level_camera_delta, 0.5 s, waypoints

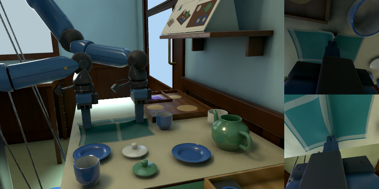R -211 297 759, 0 100 0, 20 0 -98, 2. L -20 297 801, 0 100 0, 21 0 -98, 2. Base. Camera 1088, -1 24 97, 100 3 0

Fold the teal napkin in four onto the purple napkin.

R530413445499485488498 L524413469497486499503 B500501500
